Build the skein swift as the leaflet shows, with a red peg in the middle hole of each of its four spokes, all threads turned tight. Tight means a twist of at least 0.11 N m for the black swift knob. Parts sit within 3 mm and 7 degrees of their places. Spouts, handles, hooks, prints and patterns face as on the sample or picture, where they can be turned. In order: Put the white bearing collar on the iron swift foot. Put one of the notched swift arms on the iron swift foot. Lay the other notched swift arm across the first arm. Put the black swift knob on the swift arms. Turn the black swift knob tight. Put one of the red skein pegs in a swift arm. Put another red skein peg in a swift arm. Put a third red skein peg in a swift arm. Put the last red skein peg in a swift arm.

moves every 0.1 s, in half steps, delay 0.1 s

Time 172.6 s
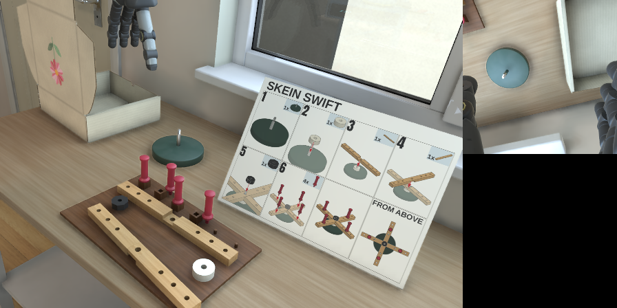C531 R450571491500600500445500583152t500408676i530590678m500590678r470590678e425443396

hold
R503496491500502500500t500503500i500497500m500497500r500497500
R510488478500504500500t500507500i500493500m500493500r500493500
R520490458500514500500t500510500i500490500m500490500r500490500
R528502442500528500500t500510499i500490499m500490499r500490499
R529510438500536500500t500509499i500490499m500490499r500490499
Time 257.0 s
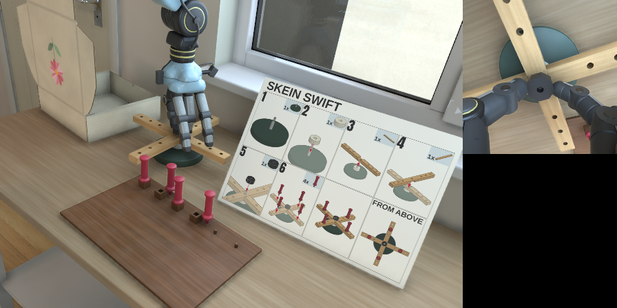C531 R480615480500600500545500411028t500474675i530605671m500525677r470606671e418465427

R501498498500606500500i500492504r500497502
R501498498499594497500r500502499
R501498498499558497500
R501498498500522500500i500497501
hold
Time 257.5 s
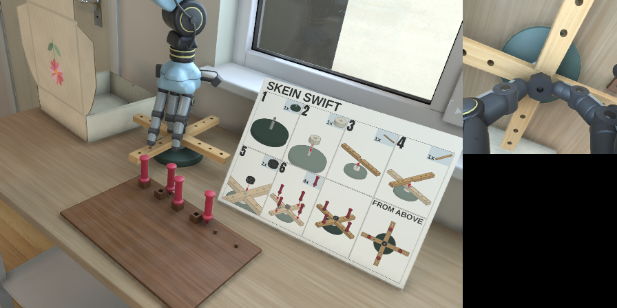C531 R480615481500600500474500404028t500473675i530596676m500525677r470605672e408468434

Rm500467486
Rt500516495m500476491r500501499
Rt500505499i500501500m500493498r500501500
R501498498500496500500t500499500m500500501r500501500
R501498498500494500500m500501500r500501499
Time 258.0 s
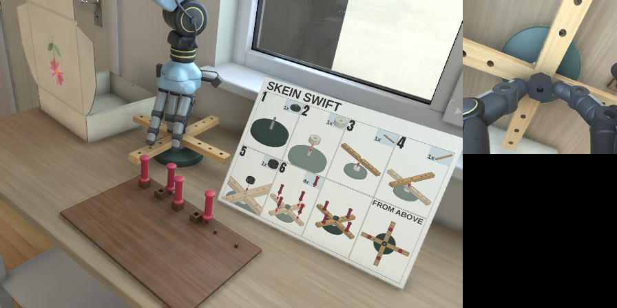C531 R480615481500600500474500403031t500472676i530595676m500526678r470606672e409468434

R501500498500484500500t500500499
R500500500500450500500t500500499m500500499
R500500500500416500500t500498499m500503499
R501498498500400500500t500495500i500511494m500505500r500511493
R500498500500396500500t500494500i500517491m500506500r500518488
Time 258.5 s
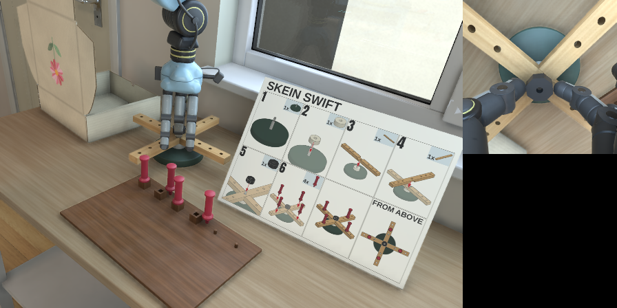C531 R480615480500600500516500401036t500469675i530596676m500528677r470601675e412467431

R498498499499394502500t500495501i500522486m500504501r500515490
R500500500499392502500t500498501i500516489r500508494
R500500500502392501500i500511491r500505496
R500498500502392501500i500508494r500507494
R501498498501392503500r500508493
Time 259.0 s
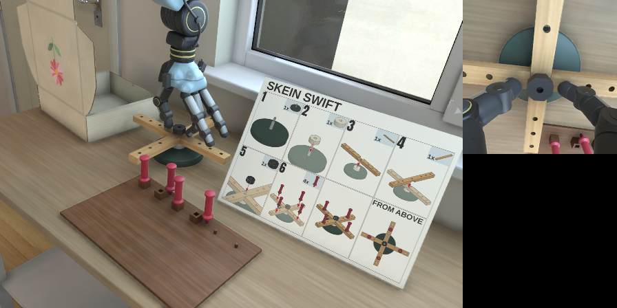C531 R480614480501600500594500466045t500465676i530621660m500533678r470619662e425463421

R500500500499392502500
R500500500500392500500i500501499
R498498499502392501500
R501498498501392503500
R503500499499392502500e552506464
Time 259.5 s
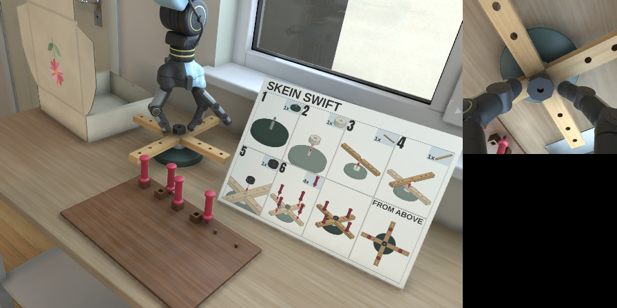C531 R480614480500600500581500559045t500465676i530624657m500533678r470625657e436463413

R500500500500392500500
R500500500500394500500
R501500498500394500500
R500500500499398502500
R500500500501430503500
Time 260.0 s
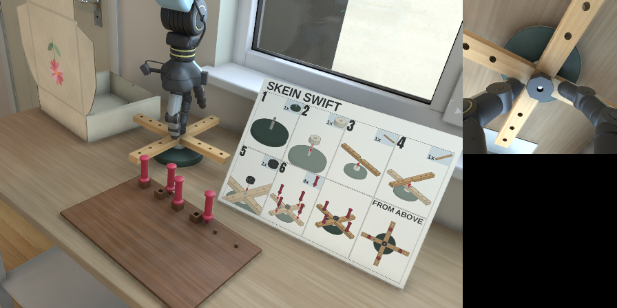C531 R480614480501600500508500600045t500465676i530624657m500533678r470625657e445465406

hold
R500500500500496500500
hold
Rt500501500m500499500
Rt500505500m500495500
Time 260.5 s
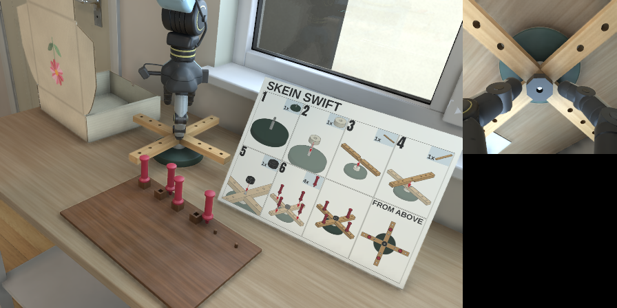C531 R480614480500600500486500599045t500465676i530624657m500533678r470625657e449466403

R500498500500502500500t500508500m500492500
R500498500500504500500t500510500m500490500
R500500500500506500500t500506499i500499501m500491498r500498501
R500500500500514500500t500515495i500494505m500477491r500495504
R500500500500528500500t500525490i500493506m500463482r500493506
